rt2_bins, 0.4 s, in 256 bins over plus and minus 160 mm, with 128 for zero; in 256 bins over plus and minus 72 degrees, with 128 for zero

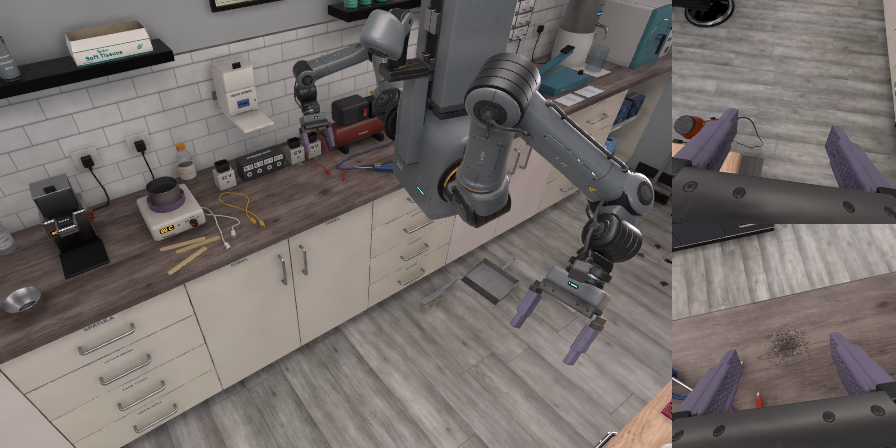R 208 -508 188, -4 59 -81, 98 19 8, 94. L 121 582 387, 62 27 -74, 26 -96 -14, 94. Base. Camera 601 893 1047, -23 -72 -65, -95 32 -2

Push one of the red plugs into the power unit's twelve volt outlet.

0 119 124 128 125 135 120 0 128 128 128 128 128 128 0 128 128 128
